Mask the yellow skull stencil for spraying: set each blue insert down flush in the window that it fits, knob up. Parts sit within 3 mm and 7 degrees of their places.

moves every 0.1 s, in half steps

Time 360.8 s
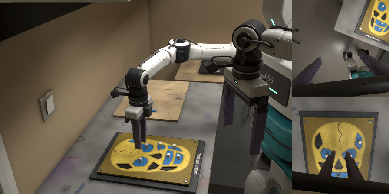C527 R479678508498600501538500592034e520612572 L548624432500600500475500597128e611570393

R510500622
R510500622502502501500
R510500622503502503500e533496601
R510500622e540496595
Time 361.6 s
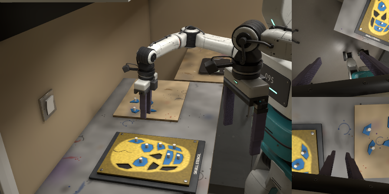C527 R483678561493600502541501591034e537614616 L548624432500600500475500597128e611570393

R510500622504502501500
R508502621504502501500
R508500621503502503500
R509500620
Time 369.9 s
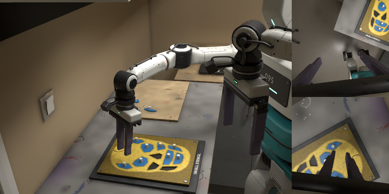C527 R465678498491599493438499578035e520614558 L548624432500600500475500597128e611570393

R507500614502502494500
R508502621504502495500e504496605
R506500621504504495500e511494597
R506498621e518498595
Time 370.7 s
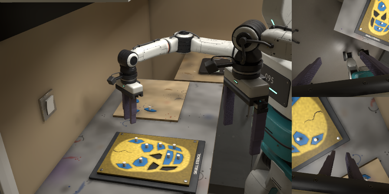C527 R467678551496600497441500581035e527614600 L548624432500600500475500597128e611570393

R506502621504504495500
R506500621e535496559
R508500617503502497500
R507502604503502497500
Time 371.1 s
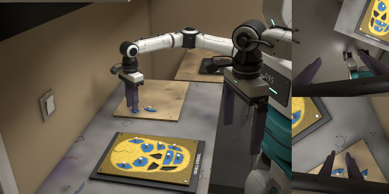C527 R469678577498600499442500582035e535614613 L548623432500600500475500597128e611570393

R506504584501502496500
R502510555501502496500
R501514530
R500518515
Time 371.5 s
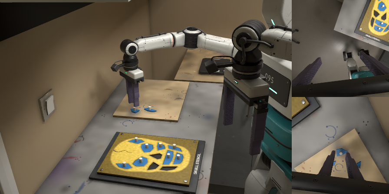C527 R470681587500600499443501582035e538616618 L548624432500600500475500597128e611570393

R500518504
R500512500
hold
hold
hold
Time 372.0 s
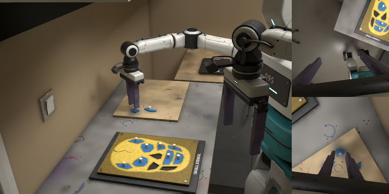C527 R470683588500600500443500582035e538617618 L548624432500600500475500597128e611570393

R497512497
R495524496
R496526499
R498518499
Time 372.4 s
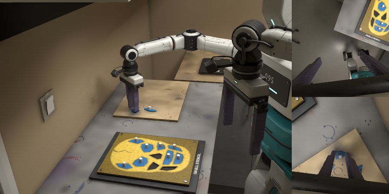C527 R469687587500600500443500582035e538618617 L548624432500600500475500597128e611570393

R500508500
hold
R500500500500500500466
hold
hold
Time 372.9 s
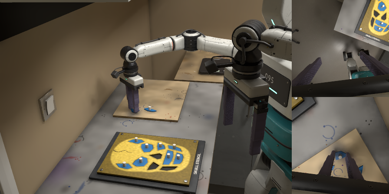C527 R469688587500600500443500582031e538618617 L548624432500600500475500597128e611570393

hold
hold
hold
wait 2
R500476500
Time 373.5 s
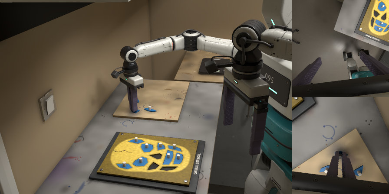C527 R469688587500600500443500582011e538618617 L548624432500600500475500597128e611570393

R501454498
R504454491500496500500
R505468476500490500500e496484494
R510480452500480500500e490482487
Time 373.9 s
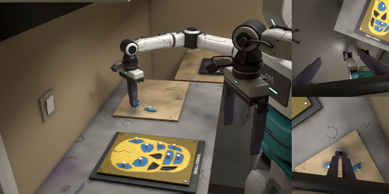C527 R469679585500600500440500580011e538615617 L548623432500600500475500597128e611569393

R516490427500470500500
R519496402500460500500
R524498385500452500500
R527500377500448500500
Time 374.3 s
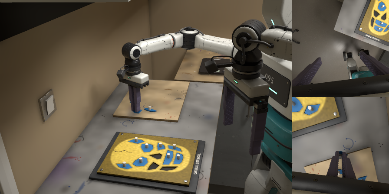C527 R474678565500600500420500560011e533614611 L548624432500600500475500597128e611570393

R527500375500448500500
R525500377498450499500e464492434
R525502377498450499500
R525500377498448499500
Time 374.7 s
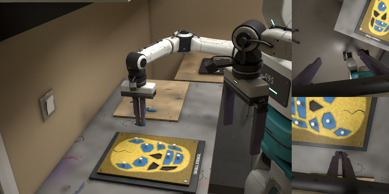C527 R479678538500600500403500525011e525613597 L548624432500600499475501597128e611570393

R527500377500448500500
R527500377500450500500e477494411
R525500377497450501500
R525498377497450501500
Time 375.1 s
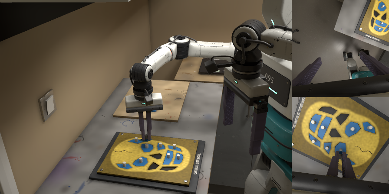C527 R485678511500600500401500486011e520613577 L548623432500600499475501597128e611569393

R525502381500450500500
R522502395499456502500
R518506415497466501500e505498427
R511512444497476501500
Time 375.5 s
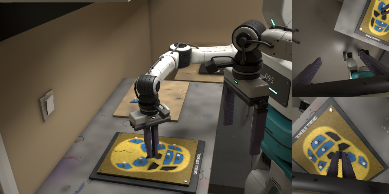C527 R490679488501600500411501455011e520613557 L548624431500600500475500597128e611569393

R504518467499486502500
R501526486500494500500
R500526496
R500516500
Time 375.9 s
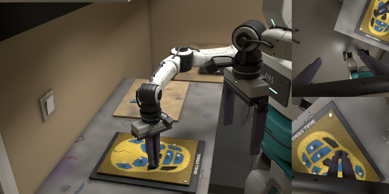C527 R491683484501600500414501449011e520616552 L548624432500600500475500597128e611569393

hold
hold
R499504502
R499508502
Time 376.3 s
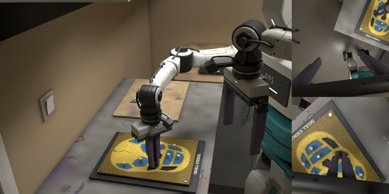C527 R491684484500600500414500449011e520616552 L548624432500600500475500597128e611569393

R499512502
R500512500
R500508500
hold
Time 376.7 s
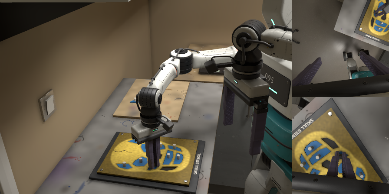C527 R491686484500600500414500449011e520617553 L548624432500600500475500597128e611569393

hold
R500502500501500498512
hold
hold
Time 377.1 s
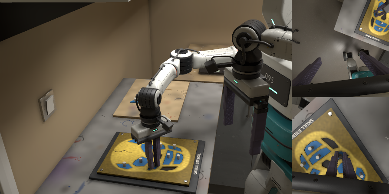C527 R491686484501600500414501449023e520617552 L548624432500600500475500597128e611569393

hold
hold
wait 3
R500478500
R499458502
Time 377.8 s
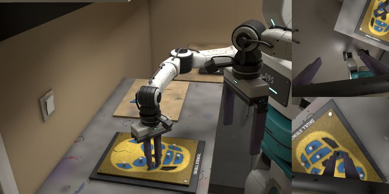C527 R491683484501600500414501449023e520617552 L548624432500600500475500597128e611569393

R498460510
R498474523500500500511
R492486546
R487494570500502500500e493492566
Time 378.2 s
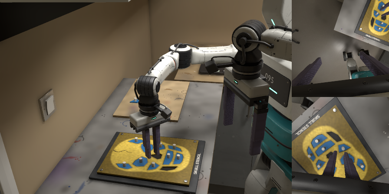C527 R489678491501600500414501449023e520614558 L548624432500600500475500597128e611569393

R484498595e496494587
R484500612500502500500e502500604
R483500620500504500500e510504607
R481500619e517498599
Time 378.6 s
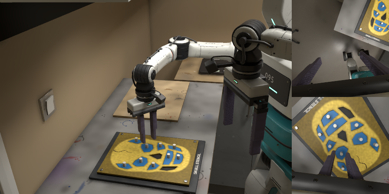C527 R486678515500600500413500451034e520613579 L548624432500600500475500597128e611569392

R481502619501502498500
R481500619501504498500
R483500620
R481500619502502501500
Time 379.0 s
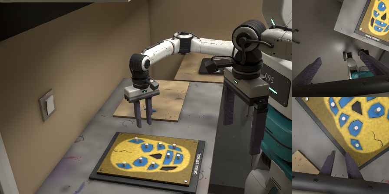C527 R482678538501600500412500453034e526614599 L548624432500600500475500597128e611570393

R481500619502502501500e539500571
R483500620502504501500e538496562
R481500619500504500500
R481500619
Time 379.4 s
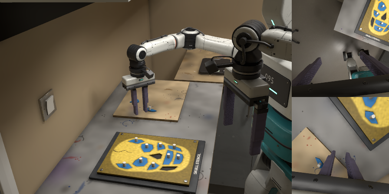C527 R477678568500600499411500455034e535615614 L548624432500600500475500597128e611570393

R481500619501502498500
R483500620502504501500
R481500619502504501500e531500531
R482500617e522494521
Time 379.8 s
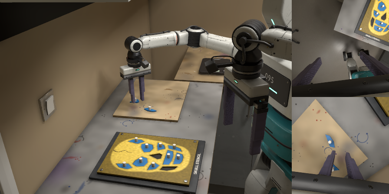C527 R474678594501600500410500457034e542616622 L548623432500600500475500597128e611569393

R484502601502502501500
R487506581
R490510554502502501500
R494516532
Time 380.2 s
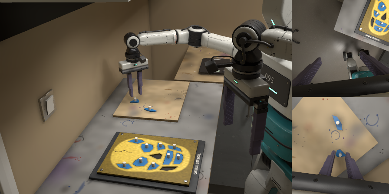C527 R471680609500600500409500458034e544616624 L548624432500600500475500597128e611570393

R497518514
R500520506
hold
R500504500
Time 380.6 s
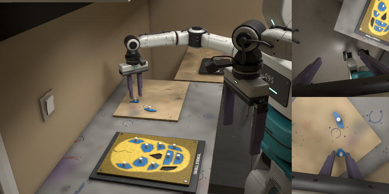C527 R471683611500600500409500458034e545617624 L548624432500600500475500597128e611570393

hold
hold
R497512497
R495524496
R497526497
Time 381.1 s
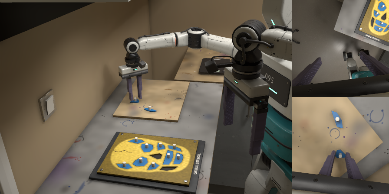C527 R470686610500600500409500458034e544618624 L548624432500600500475500597128e611570393

R498518499
hold
R500502500
R500500500499500502466
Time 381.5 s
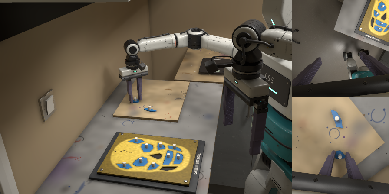C527 R470688610500600500409500458034e544619624 L548624432500600500475500597128e611570393

hold
R500500500
hold
hold
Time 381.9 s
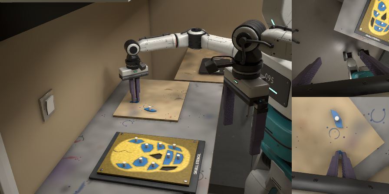C527 R470688610499600500409500458011e544619624 L548624432500600500475500597128e611570393

hold
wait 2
R500476500
R501454498
R504452491501502498500
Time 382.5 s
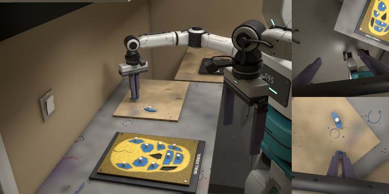C527 R470682610499600500409499459011e545618624 L548624432500600500475500597128e611570393

R504466478501504498500
R508480454500506500500
R514490430500508500500e497494497
R520496407498510499500e489490489
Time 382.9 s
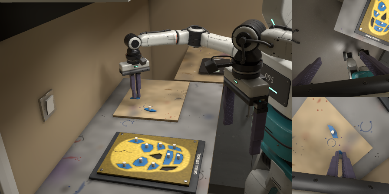C527 R472678600499600501407500463011e544616623 L548623432500600500475500597128e611569393

R522500388498512499500
R525500381498514499500
R525500381498516499500
R525500383499516497500
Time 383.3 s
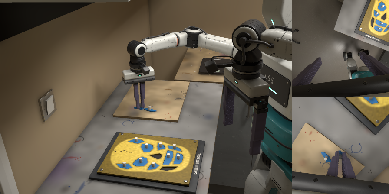C527 R478678572499600500403499474011e539615619 L548623432500600500475500597128e611570393

R525500383499514497500
R525500381500514500500e462492449
R525500381500514500500e464490445
R523500382498514499500e464492439
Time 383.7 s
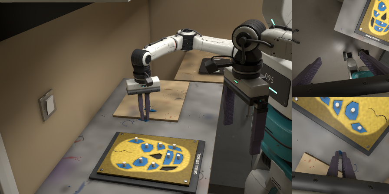C527 R483678546500600501401500484011e531614607 L548623432500600499475500597128e611569393

R523502382498514499500e463496430
R525500383500516500500e464496421
R525498383499516502500e469496419
R525500383497514501500e473498414
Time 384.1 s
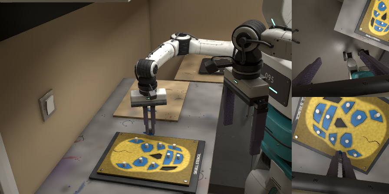C527 R489678521500600501400500496011e523613590 L548624432500600500475500597128e611569393

R524500385498514499500e479498410
R521502398498512499500e485500417
R517506419499510502500e492500432
R510512446
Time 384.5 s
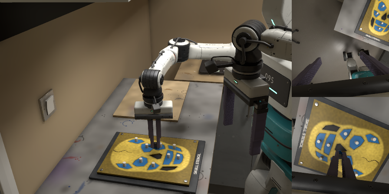C527 R493679500500600501400500504011e520613572 L548624432500600500475500597128e611569393

R505520470498504499500
R501526487498502499500
R500526496
R500516500
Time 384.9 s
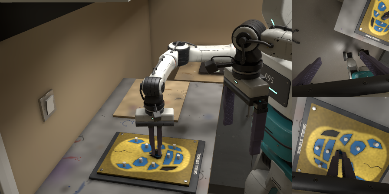C527 R493684498500600500400500505011e519615568 L548624432500600500475500597128e611570393

hold
R500500500
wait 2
R500504500
R500508500499500497500
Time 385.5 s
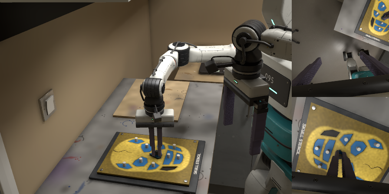C527 R493685498500600500400500505011e519616568 L548624432500600500475500597128e611570393

R500510500
R500510500
R500508500
hold
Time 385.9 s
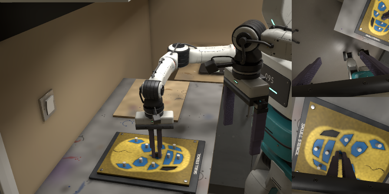C527 R493687498501600499400501505011e519617569 L548624432500600500475500597128e611570393

hold
R500500500500500500512
hold
hold
hold
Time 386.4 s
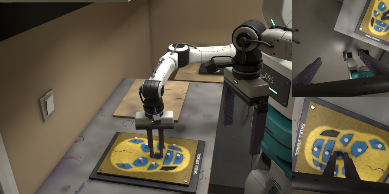C527 R493687498501600499400501505023e519617569 L548624432500600500475500597128e611570393

hold
hold
R500480500
R501460503
R500460511
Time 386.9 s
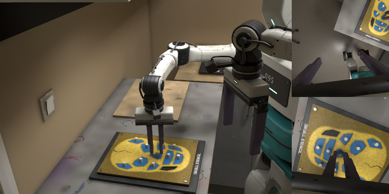C527 R494681498501600499400501505023e519615569 L548624432500600500475500597128e611570393

R499472523500500500511
R496486548
R495494573e508494568
R494498598500502500500e515494588
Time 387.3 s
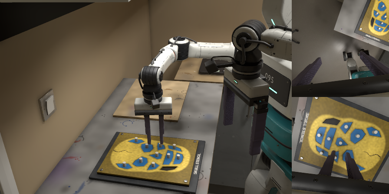C527 R493678510501600499400501505034e520614578 L548623432500600500475500597128e611569393

R492500613e524496598
R493500622502502501500
R493500622
R493500622
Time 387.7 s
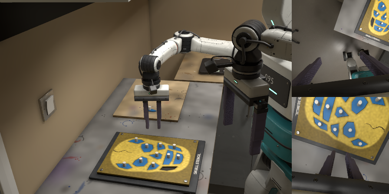C527 R491678537500600499400500507034e527614600 L548624432500600500475500597128e611570393

R492500624501502498500
R492500624e553502579
R493500622502502501500e556498571
R493500622502502501500
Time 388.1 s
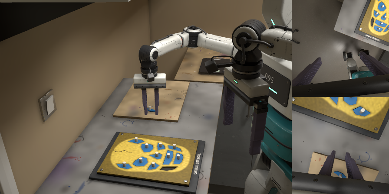C527 R489678564500600499400500508034e539615618 L548624432500600500475500597128e611570393

R493502617
R494502603503502499500
R495504584
R494510558
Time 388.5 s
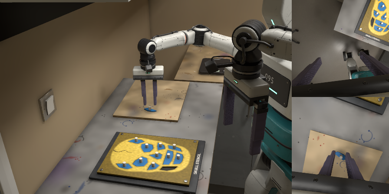C527 R488679584500600500400500509034e548617627 L548624432500600500475500597128e611570393

R498516533
R499518514
R500518504500502500500
R500512500
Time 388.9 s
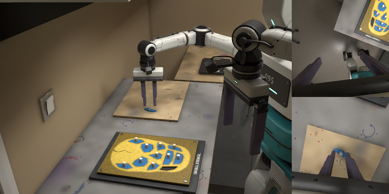C527 R488683587500600500400500510034e550618629 L548624432500600500475500597128e611570393

hold
hold
hold
R498512499
R496524499
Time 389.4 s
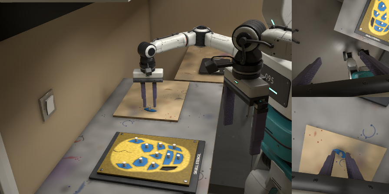C527 R488685587500600500400500510034e550618629 L548624432500600500475500597128e611570393

R498524499
R498516499
R500508500
hold
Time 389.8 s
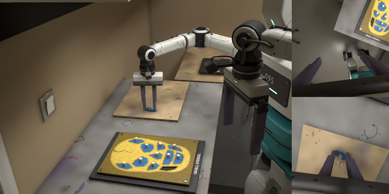C527 R487688587500600500400500510034e550619629 L548624432500600500475500597128e611570393

hold
R500500500500500500466
hold
hold
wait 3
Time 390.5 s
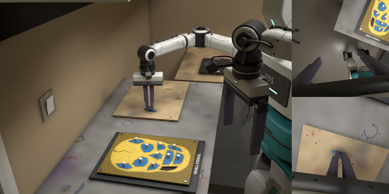C527 R487688587500600500400500510011e550619629 L548624432500600500475500597128e611570393

hold
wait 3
R500476500
R501454498e502484501
R502454490500498500500e497482497
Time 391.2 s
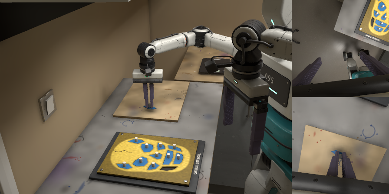C527 R487684587500600500400500510011e550618629 L548624432500600500475500597128e611569393

R504468478500496500500
R507482455500492500500
R509488435500490500500
R514496411500486500500
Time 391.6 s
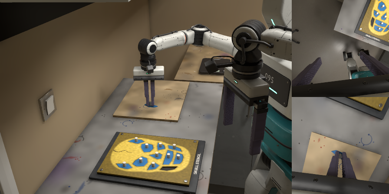C527 R489678578500600500400500505011e547616626 L548624432500600500475500597128e611569393

R516500394500482500500
R516500388500482500500e450492448
R517500386498482499500e450486442
R517500386498482499500
